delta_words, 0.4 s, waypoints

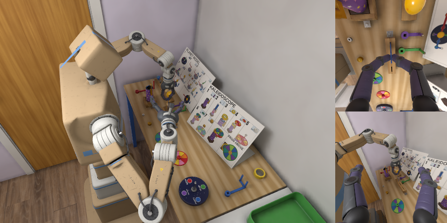R 13 695 777, -3 7 100, 98 21 1, 126, tips 0 -74 146, 0 74 147. L 20 973 1112, 0 100 0, 93 0 36, 0, tips 0 8 146, 0 -7 146. Base. Camera 1098, 1 70 71, 100 -2 0

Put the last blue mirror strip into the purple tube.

R right 0 tipaway 0 L up 35t500487494i500518490 B500500500
